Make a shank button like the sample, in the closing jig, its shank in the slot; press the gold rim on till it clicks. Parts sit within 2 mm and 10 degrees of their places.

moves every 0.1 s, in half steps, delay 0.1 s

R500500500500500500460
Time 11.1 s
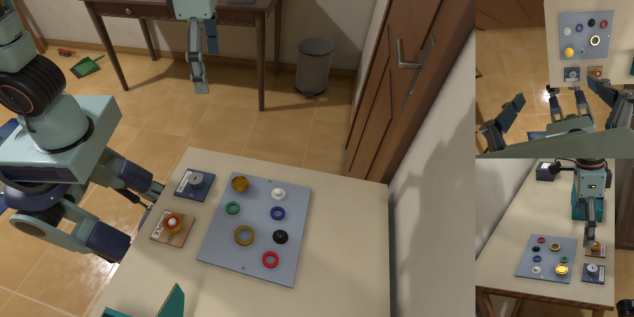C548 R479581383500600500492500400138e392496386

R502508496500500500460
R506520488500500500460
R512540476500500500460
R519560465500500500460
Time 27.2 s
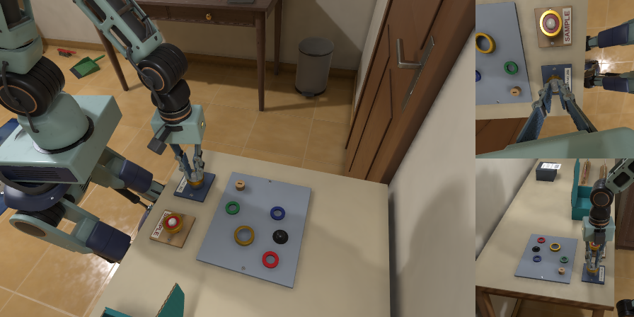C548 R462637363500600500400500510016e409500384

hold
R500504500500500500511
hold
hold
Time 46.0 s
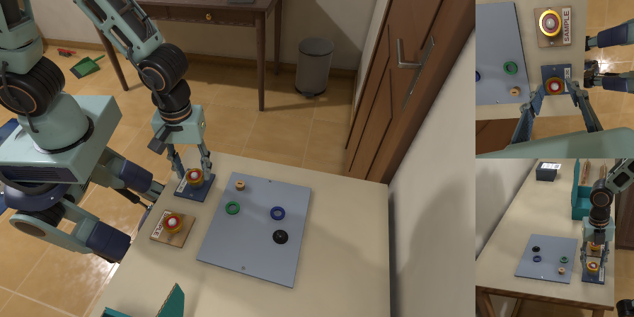C548 R462637363500600500400499510054e409500384

hold
R500500500499500498486
hold
R500500500500500500500
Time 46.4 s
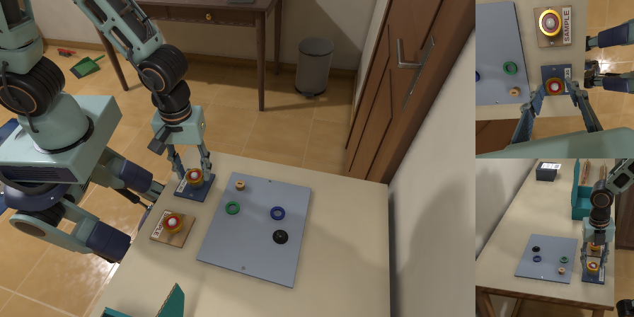C548 R462637363500600500400500510045e408500384

hold
hold
R500500500500500500494
hold
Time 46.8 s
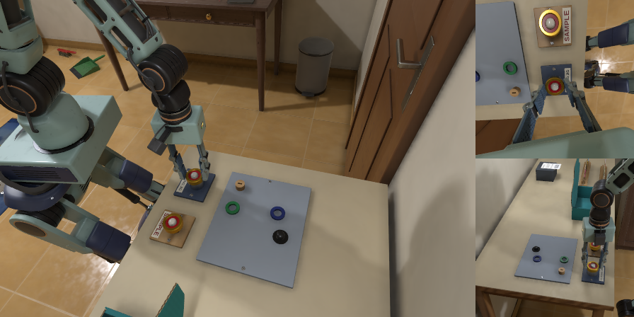C548 R462637363500600500400500510044e408500384

hold
R500496500
R500492500
R500492500
hold
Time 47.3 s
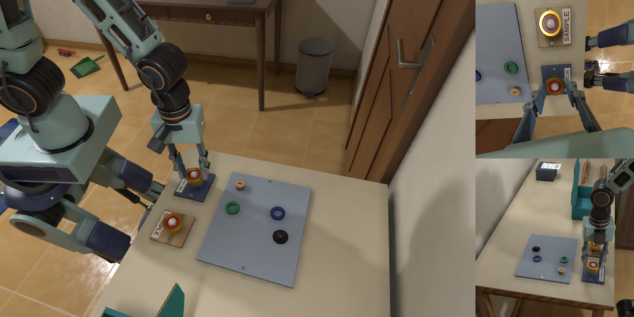C548 R462636363500600500400500510044e407500384

hold
hold
R500506500
R500510500500500500513
R500508500
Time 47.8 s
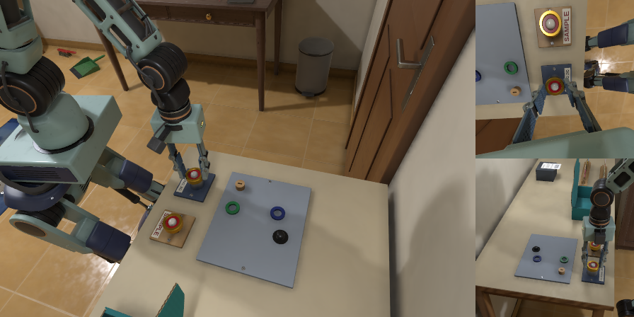C548 R462637363500600500400500510044e408500384

hold
hold
R500498500
R500486500
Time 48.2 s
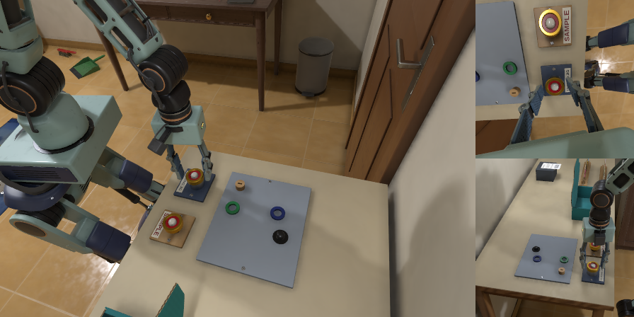C548 R462637363500600500400500510057e409500384

R500470500500500500540
R500448500500500500540
R500432503500500500540
R498424501500500500540
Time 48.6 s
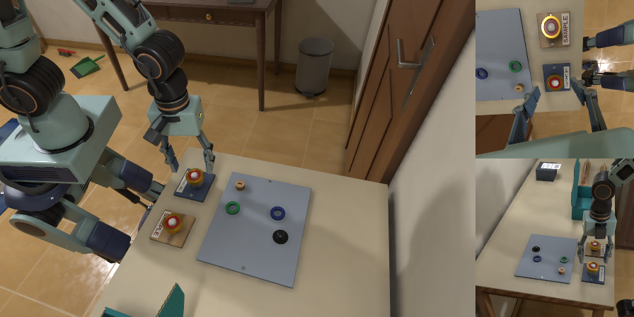C548 R462627363500600500400500510088e400497384

R500426500500500500540
R500442500501500502536
R500464500
R500484500
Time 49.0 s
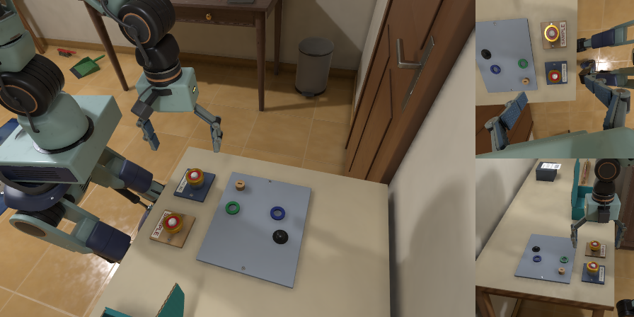C548 R462615363500600500400500510137e392496385

hold
hold
hold
hold
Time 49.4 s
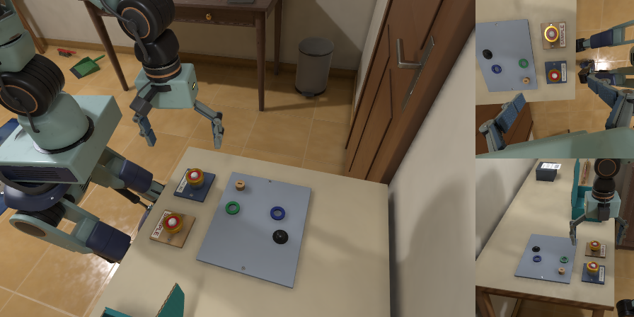C548 R462614363500600500401500510138e391496385

hold
hold
hold
hold
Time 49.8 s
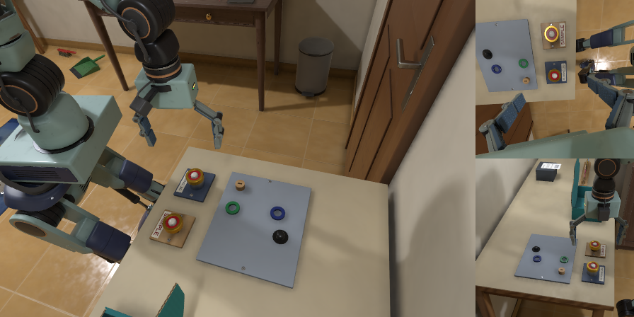C548 R462614363500600500401500510138e391496385

hold
hold
hold
hold
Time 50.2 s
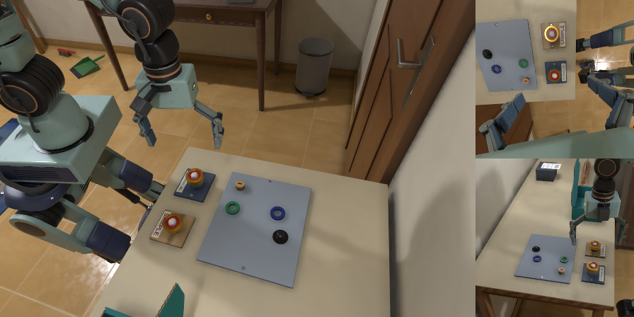C548 R462614363500600500401500510138e391496385

done
